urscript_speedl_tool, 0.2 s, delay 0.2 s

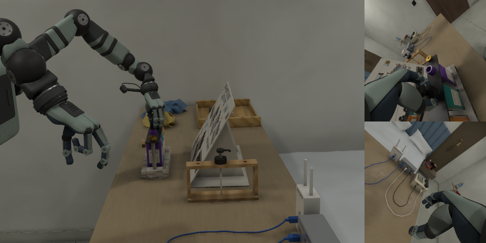R -196 296 863, -1 100 1, 95 1 -30, 55, tips 12 6 104, 20 73 105, 5 73 106, -8 34 56. L -119 445 1654, 0 100 0, -49 0 87, 28, tips 13 -18 104, 20 -58 105, 5 -59 105, -8 -34 49. Base. Camera 603, -1 26 97, 100 5 0

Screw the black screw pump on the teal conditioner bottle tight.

speedl(in_tool([0.000, 0.000, 0.000, 0.00, 0.00, 0.00]), a=5) # right
rq_move(81) # right
set_thumb([0.000, 0.000, 0.000]) # right
set_index([0.000, 0.000, 0.000]) # right
set_middle([0.000, 0.000, 0.000]) # right
set_ring([0.000, 0.000, 0.000]) # right
speedl(in_tool([0.000, 0.002, 0.000, 0.02, 0.01, 1.89]), a=5) # left
rq_move(212) # left
set_thumb([0.000, 0.000, 0.000]) # left
set_index([0.000, 0.000, 0.000]) # left
set_middle([0.000, 0.000, 0.000]) # left
set_ring([0.000, 0.000, 0.000]) # left
set_base([0.000, 0.000, 0.00])
